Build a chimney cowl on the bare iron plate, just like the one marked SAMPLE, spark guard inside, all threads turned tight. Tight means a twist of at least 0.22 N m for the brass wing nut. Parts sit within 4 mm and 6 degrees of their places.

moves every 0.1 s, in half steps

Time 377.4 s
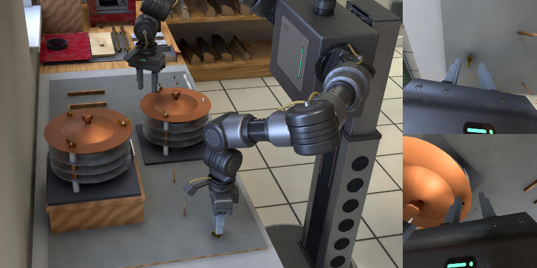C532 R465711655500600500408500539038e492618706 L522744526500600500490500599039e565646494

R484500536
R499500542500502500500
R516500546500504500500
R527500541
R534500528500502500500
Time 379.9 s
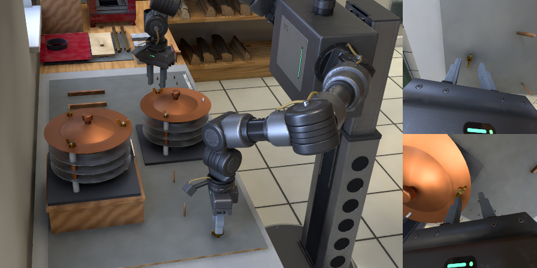C532 R473712662499600500413499550038e493617716 L521744526500600500490500599039e565646494

R497498457
R481498456498502500500
R470500460
R465500480500504500500
R465500500
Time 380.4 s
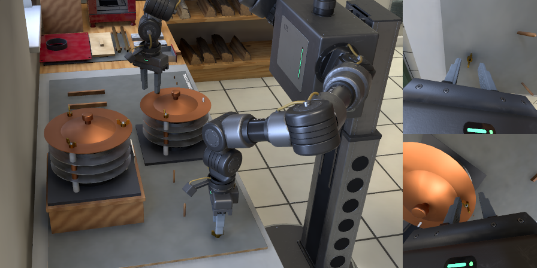C532 R467711655500600500415500552038e492618707 L522744526500600500490500599039e565646494

R469498517500504500500
R475500528
R489500537
R505500543500502502500
R521500542500504500500
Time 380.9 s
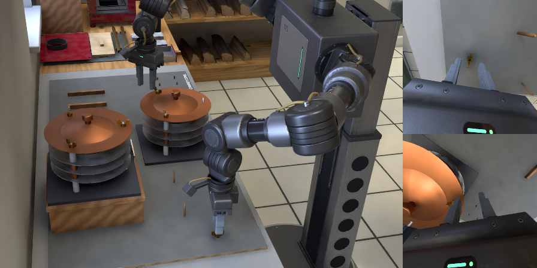C532 R464711662500600499416500554038e492618712 L522744526500600500489500599039e565646494

R532500538500504500500
R537500521
R538500503500502500500
R533500484
R527500474502502498500
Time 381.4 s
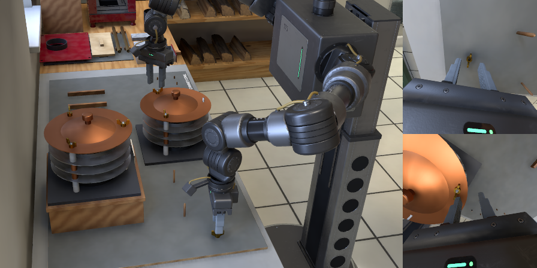C532 R472712664500600500417500556037e493617718 L521744526500600500490500599039e565646494

R512498464500502498500
R497498461500504500500
R491500470
hold
hold
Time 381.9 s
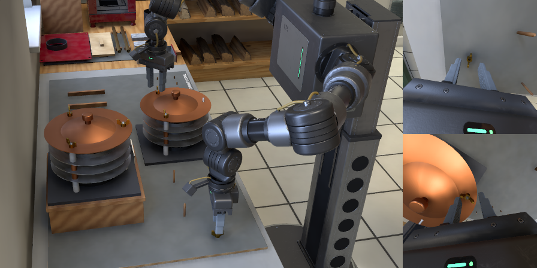C532 R472711658500600500418500558038e492618711 L522744526500600500490500599039e565646494

hold
hold
R504500499500462500500e505488495
R509500495500426500500
R507500495500406500500
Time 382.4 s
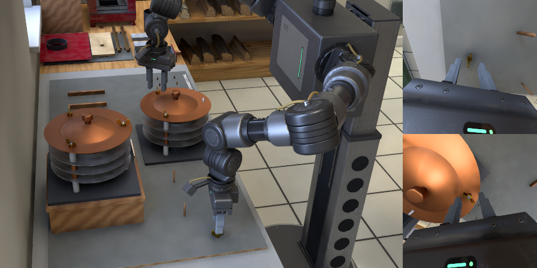C532 R473712657500600500404500528038e493616710 L522744526500600500489500599039e565646494

R503500496500410500484
R500506500500442500500
R500510502500474500500
R500514502
R500512500500500500478
